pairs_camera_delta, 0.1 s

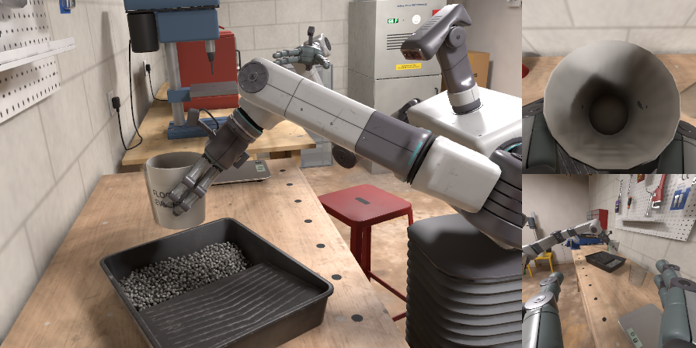R 114 -319 1313, -32 41 -86, -95 -18 27, 126, tips 0 -75 146, 12 74 147, -12 74 147. L -140 33 786, -70 69 20, -4 -32 95, 78, tips 0 50 145, 12 -46 146, -12 -45 146. Camera 477, -6 -94 -34

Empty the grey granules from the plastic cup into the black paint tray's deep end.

done
